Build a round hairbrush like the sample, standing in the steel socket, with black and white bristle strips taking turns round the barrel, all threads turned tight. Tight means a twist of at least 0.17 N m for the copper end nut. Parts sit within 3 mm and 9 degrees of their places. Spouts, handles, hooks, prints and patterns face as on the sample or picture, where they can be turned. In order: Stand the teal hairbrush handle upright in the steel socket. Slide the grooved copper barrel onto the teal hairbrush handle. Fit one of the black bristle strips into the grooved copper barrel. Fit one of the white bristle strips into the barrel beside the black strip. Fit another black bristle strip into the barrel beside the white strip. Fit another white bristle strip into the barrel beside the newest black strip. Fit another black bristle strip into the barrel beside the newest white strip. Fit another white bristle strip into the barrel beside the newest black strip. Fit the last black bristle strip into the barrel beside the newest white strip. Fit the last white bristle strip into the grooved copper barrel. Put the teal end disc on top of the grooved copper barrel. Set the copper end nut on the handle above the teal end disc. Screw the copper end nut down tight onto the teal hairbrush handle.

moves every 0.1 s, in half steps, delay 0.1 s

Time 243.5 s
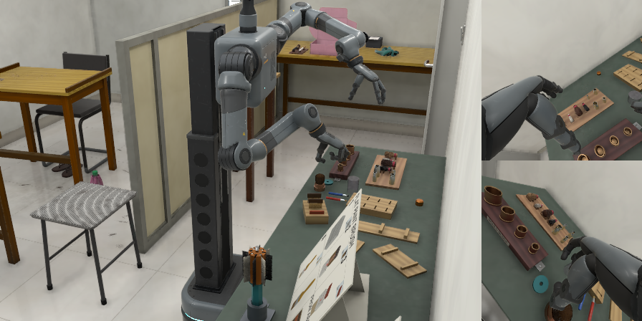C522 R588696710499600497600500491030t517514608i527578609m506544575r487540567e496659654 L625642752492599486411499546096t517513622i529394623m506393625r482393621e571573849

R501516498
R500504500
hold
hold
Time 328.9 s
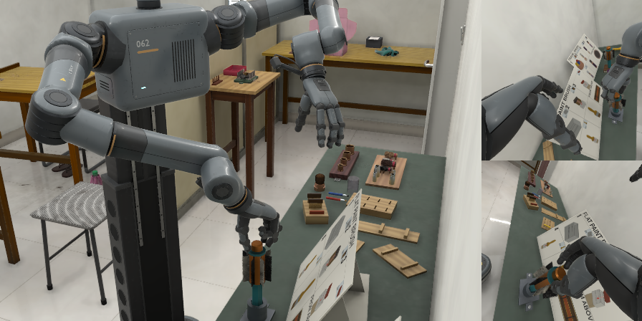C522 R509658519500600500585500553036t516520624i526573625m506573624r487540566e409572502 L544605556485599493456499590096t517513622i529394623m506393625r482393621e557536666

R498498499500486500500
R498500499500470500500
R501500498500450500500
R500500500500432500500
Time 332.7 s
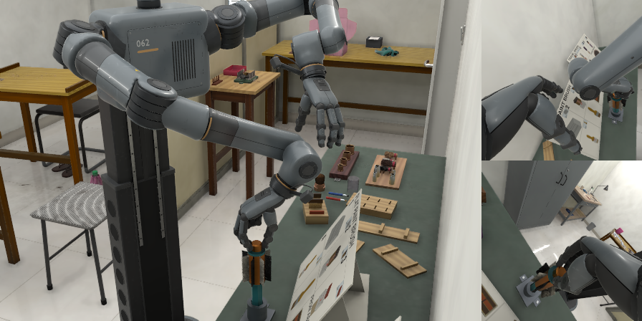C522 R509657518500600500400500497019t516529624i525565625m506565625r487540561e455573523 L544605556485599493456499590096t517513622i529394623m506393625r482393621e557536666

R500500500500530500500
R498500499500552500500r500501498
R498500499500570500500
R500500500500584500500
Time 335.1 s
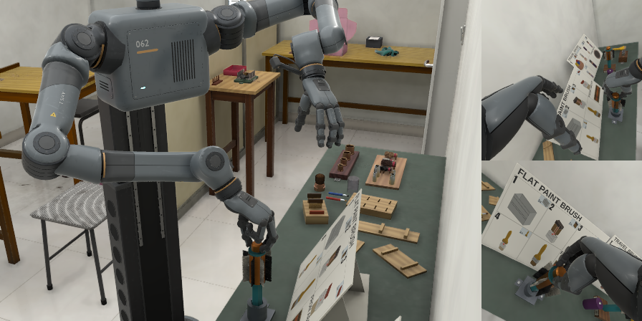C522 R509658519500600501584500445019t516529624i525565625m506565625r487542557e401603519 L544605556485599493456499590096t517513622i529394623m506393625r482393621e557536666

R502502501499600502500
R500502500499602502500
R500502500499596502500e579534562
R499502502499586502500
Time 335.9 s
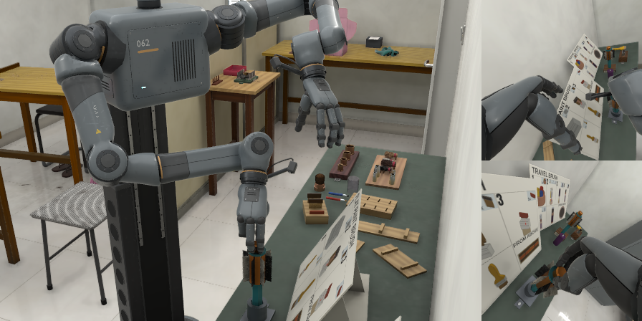C522 R510658519500600500476500403019t516529624i525565625m506565625r487542557e426614539 L544605556485599493456499590096t517513622i529394623m506393625r482393621e557536666

hold
hold
Rt502511497i500494498m500495497r500501499
R500500500t501504499i500498499m500498499r500501500
Rt500499500i500501500m500501500r500499500
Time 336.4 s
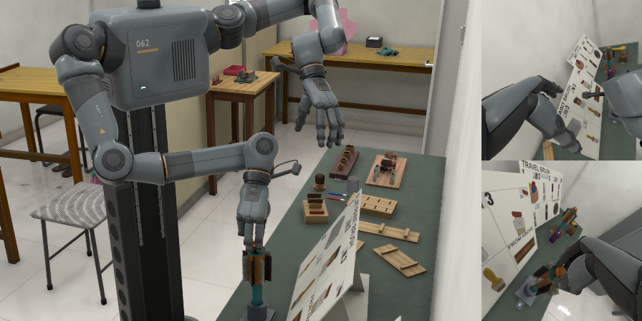C522 R510658519500600500473500404020t516529624i525565625m506566624r486543557e427614539 L544605556485599493456499590096t517513622i529394623m506393625r482393621e557536666

Rt500499500i500501500r500499501
Rt500498500i500502500m500502500
Rt500498500i500502500m500502500
Rt500495500i500505500m500505500r500500501
Rt500493500i501506500m500507500r500499504
Rt501495500m500504500r500499505
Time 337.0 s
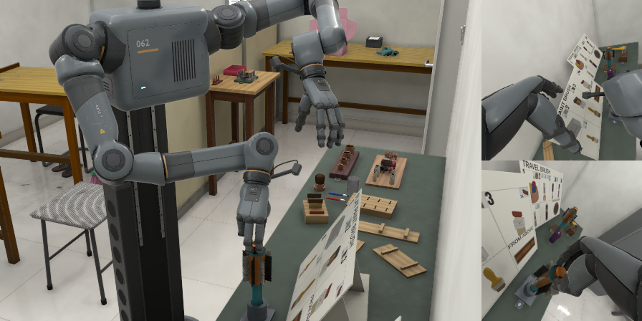C522 R510658519500600500473500404032t516523624i526571625m506572625r487541559e427614539 L544605556485599493456499590096t517513622i529394623m506393625r482393621e557536666

Rr500499506
Rr500500505
Rr500500504
hold
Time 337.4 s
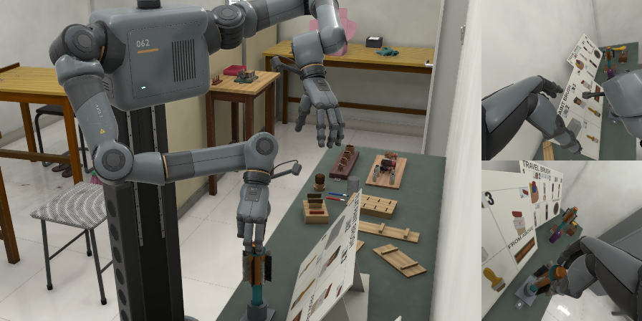C522 R510658519500600500473500404036t517521624i526573625m506573625r487540565e427614539 L544605556485599493456499590096t517513622i529394623m506393625r482393621e557536666

hold
hold
R500498500500488500500
R500498500500470500500
R498500499500448500500
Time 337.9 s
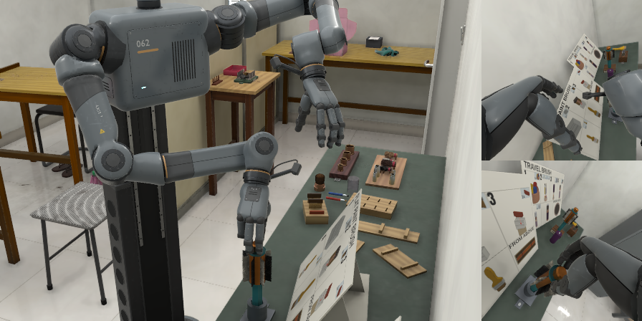C522 R510658519500600500477500403036t517520624i526573625m506573625r487541566e426614538 L544605556485599493456499590096t517513622i529394623m506393625r482393621e557536666

R498500499501430498500e439484448
R498500499501412498500
R498500499500400500500
R496500499500394500500e422448432
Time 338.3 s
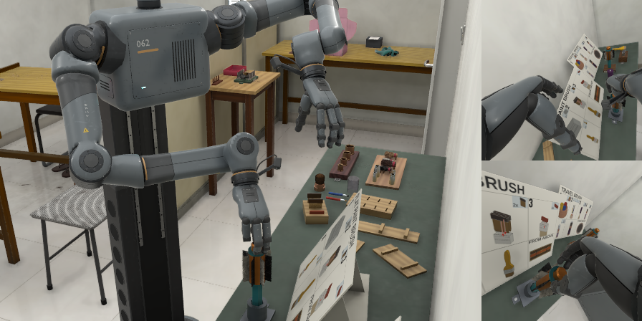C522 R510658519500600500527500404036t517520624i526573625m506573625r487541566e413611528 L544605556485599493456499590096t517513622i529394623m506393625r482393621e557536666

R498500501500392500500
R498498501500394500500
R498498499502396499500e472414439
R499498498502404499500
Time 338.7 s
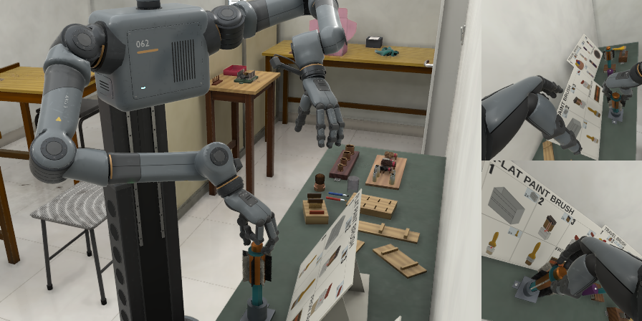C522 R509658519499600499589500454036t517520624i526573625m506573625r487541566e399598515 L544605556485599493456499590096t517513622i529394623m506393625r482393621e557536666

R501498496502416499500
R501498498502438501500
R501496498500458500500
R501498498500476500500
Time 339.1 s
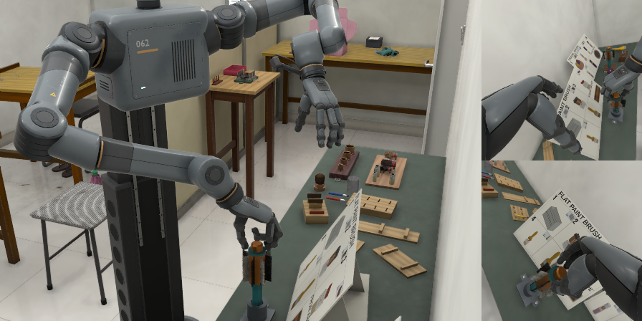C522 R509658519500600499598500518036t517520624i526573625m506573625r487541566e403578503 L544605556485599493455499590096t517513622i529394623m506393625r482393621e557536666

hold
hold
hold
hold
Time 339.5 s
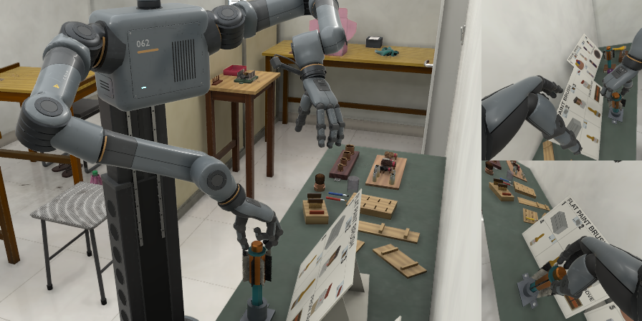C522 R509658519500600499597500525036t517520624i526573625m506573625r487541566e404576503 L544605556485599493456499590096t517513622i529394623m506393625r482393621e557536666

Re493510504
Re489524509
Re488528511
hold
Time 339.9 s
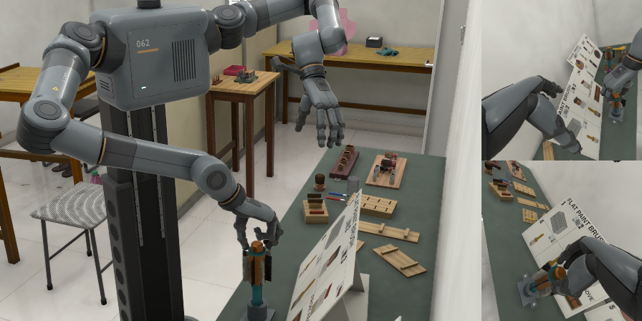C522 R509658519500600500597500525036t517520624i526573625m506573625r487541566e402580504 L544605556485599493456499590096t517513622i529394623m506393625r482393621e557536666

hold
hold
R500500500502486501500
R500500500502470501500
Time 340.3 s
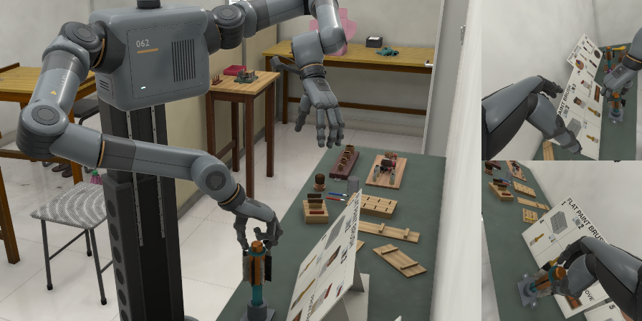C522 R509658519500600500597500526036t517520624i526573625m506573625r487541566e403579504 L544605556485599493456499590096t517513622i529394623m506393625r482393621e557536666

R501500498500452500500
R500502500500438500500
R500498500500424500500
R500498500500418500500
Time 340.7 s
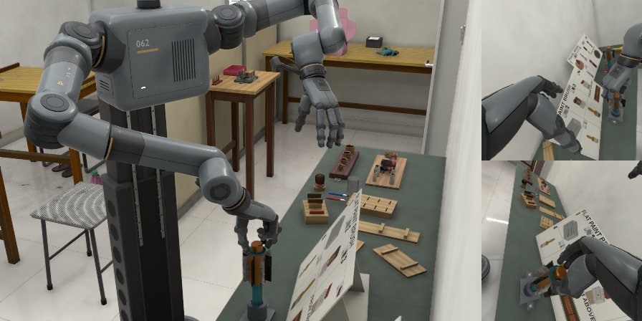C522 R509658519500600500583500556036t517520624i526573625m506573625r487541566e409574502 L544605556485599493456499590096t517513622i529394623m506393625r482393621e557536666

R502498501501410498500
R502498501500408500500
R500498500499406502500
R500500500499406502500
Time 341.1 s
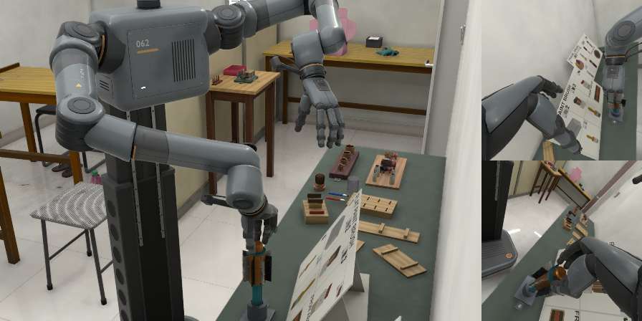C522 R509658519501600500523500597036t517520624i526573625m506573625r487541566e428578508 L544605556485599493455499590096t517513622i529394623m506393625r482393621e557536666

R500500500499406502500e595492544
R501500498498404501500
R501500498498404501500
R499500498498406501500
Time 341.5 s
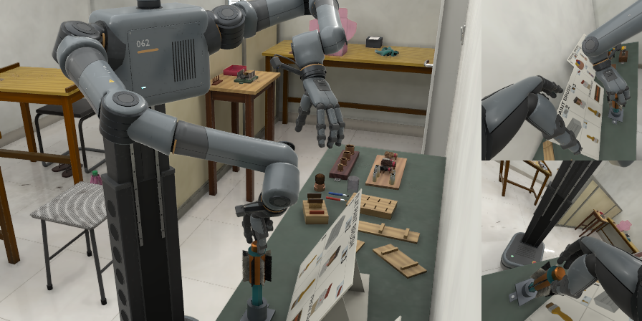C522 R509658519501600501453499588036t517520624i526573625m506573625r487541566e447577518 L544605556485599493455499590096t517513622i529394623m506393625r482393621e557536666

R499498498498414501500e547490537
R499498498496424501500
R499500498496440499500
R499500498498458499500
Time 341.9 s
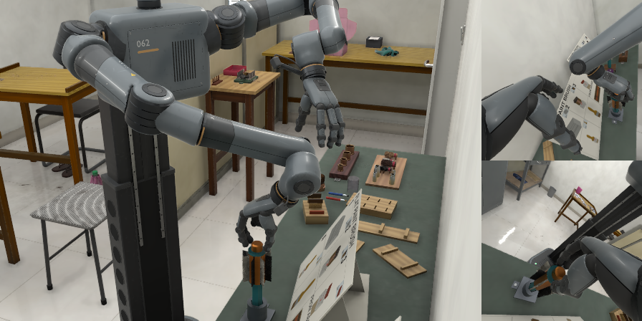C522 R509657518500600501413500550036t517520624i526573625m506573625r487541566e453576523 L544605556485599493456499590096t517513622i529394623m506393625r482393621e557536666

R501500498500478500500
hold
hold
Rt500502500i500498500m500498500
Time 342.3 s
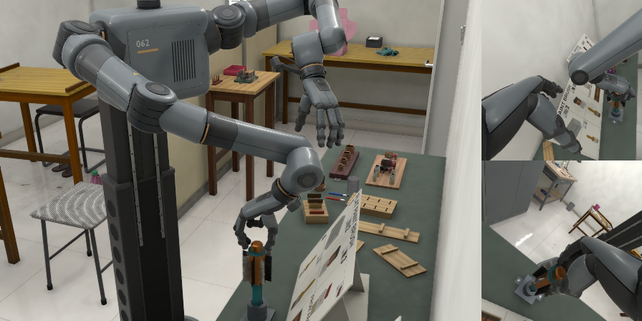C522 R509658518500600501405500531036t517520624i526573625m506573625r487541566e454576524 L544605556485599493456499590096t517513622i529394623m506393625r482393621e557536666

R500500500498500501500t500506500i499495500m500495500
Rm500495500
R498498499t500505500i499494500m500495500
Rt500505500i499494500m500495500
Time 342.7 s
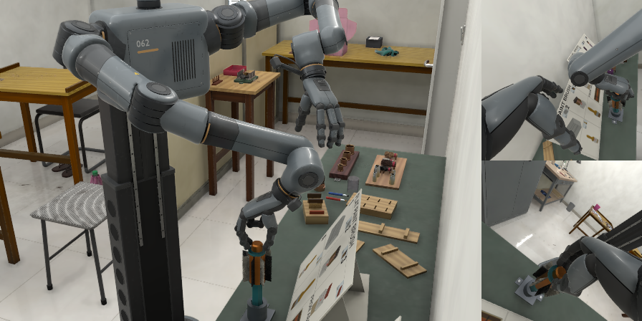C522 R509658518500600500405500531025t517526624i525568625m506568625r487541566e455576524 L544605556485599493456499590096t517513622i529394623m506393625r482393621e557536666

R500500500500504500500t500504500i499494500m500495500
R500500500500516500500t500499500i499494500m500495500
R500500500500530500500t500504499i500498499m500499499
R498500499500552500500t501510497i500497498m500497498r500500498e489500488
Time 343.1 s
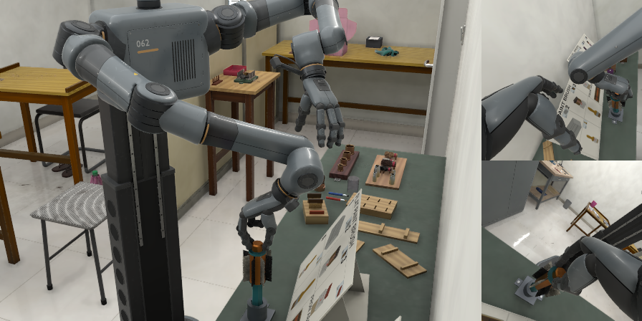C522 R509657518500600500408500539022t516526624i525563625m506564625r487541566e454576524 L544605556485599493456499590096t517513622i529394623m506393625r482393621e557536666

R499500502501572498500t502517496i500496498m500496498r500500497
R500500500501588498500t502515496i500495498m500495498
R498500499500598500500i499493499m500494498r500500497e438508456
R498500501502592501500r500500497
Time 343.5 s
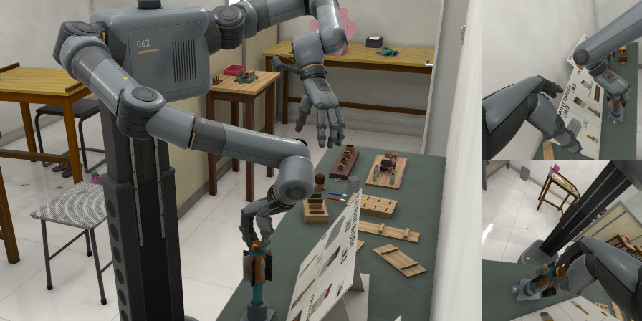C522 R509658518500600499445501583019t517529623i525565624m506565624r487541564e449577519 L544605556485599493456499590096t517513622i529394623m506393625r482393621e557536666

R498500501502580499500t502512497i499493498e431504458
R498500501501560498500r500500497
R499500502500540500500
R502500501500522500500
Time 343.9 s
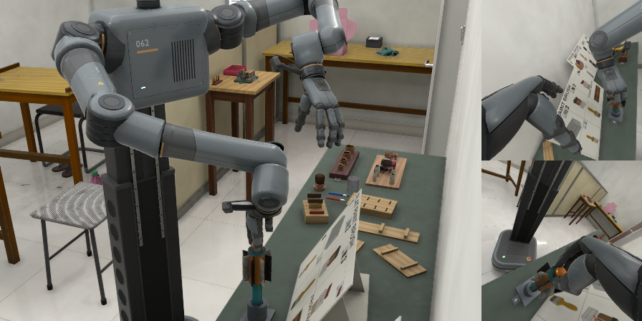C522 R509658519500600500499500600019t517529623i525564625m506565624r487541560e433578510 L544605556485599493456499590096t517513622i529394623m506393625r482393621e557536666

Rr500501498
hold
hold
Rt501510498i500495499m500496499
Rt500503499i500498499m500498499
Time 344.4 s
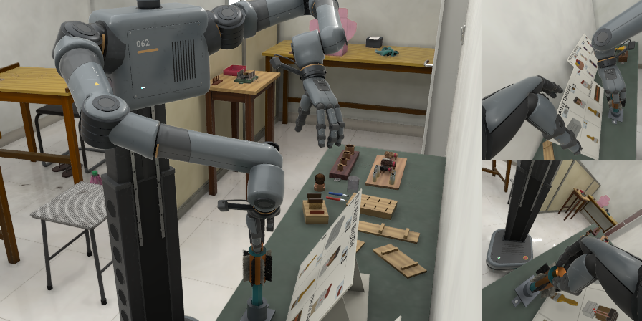C522 R509658519500600500502500600022t517527624i525565625m506566625r487542558e432578509 L544605556485599493456499590096t517513622i529394623m506393625r482393621e557536666

Rt500499500i500501500m500501500r500500501
Rt500499500i500501500m500501500
Rt500499500i500502500m500502500
Rt500498500i500503500m500503500
Rt500494500i501506500m500506500r500499501
Rt500494500i501506500m500506500r500499504
Rm500504500r500499505
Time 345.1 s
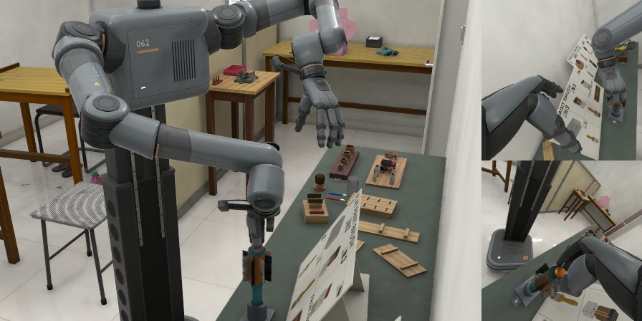C522 R509658519500600500502500600032t517522624i526571625m506571625r487541560e432578509 L544605556485599493456499590096t517513622i529394623m506393625r482393621e557536666

Rr500500506
Rr500500504
Rr500500503
R500498500500498500500
